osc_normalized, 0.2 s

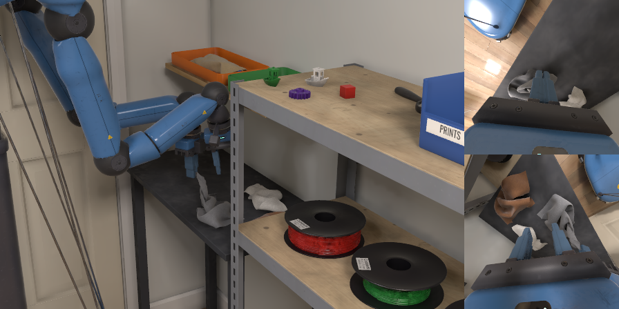R 496 -216 185, 18 3 -98, -86 50 -14, 40. L 471 -40 110, 2 0 -100, 89 45 2, 2. Base. Camera -366 -1725 899, 47 81 -36, 86 -50 0

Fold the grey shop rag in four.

[-0.020, 0.018, -0.016, 0.139, -0.019, 0.010, 0.14, 0.004, 0.068, 0.081, -0.008, -0.084, 0.023, 1.00, 0.000, 0.000, 0.000]
